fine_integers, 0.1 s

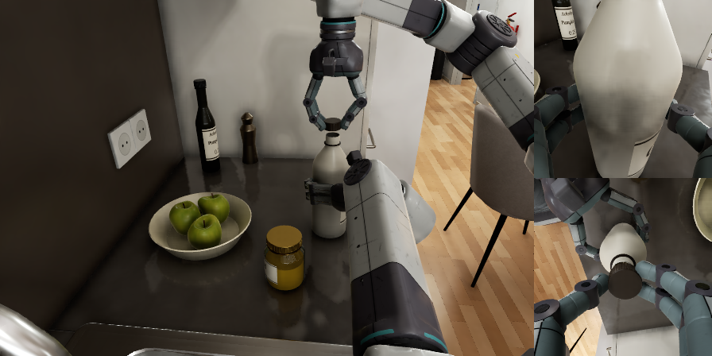R 520 -341 257, 0 0 -100, 99 -15 0, 24, tips 0 -21 145, 12 20 147, -12 20 146. L 520 -338 120, 40 -87 -29, -91 -41 0, 66, tips 0 43 145, 12 -40 146, -12 -40 146. Camera 550 315 492, 14 -87 -48, -99 -13 -4
52048,-34121,25664,23846,20448,-32,2367,0,-2058,14494,1151,1995,14661,-1152,2043,14635,52014,-33805,11952,17752,-11475,13136,6642,0,4325,14498,1151,-4047,14626,-1151,-4007,14626

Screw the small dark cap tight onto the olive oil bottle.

52018,-34132,25495,23846,20444,-36,896,0,-1051,14126,1151,1113,14342,-1152,1146,14356,52021,-33754,11988,17752,-11474,13138,5197,0,846,13611,1151,-1181,14023,-1151,-1140,14023
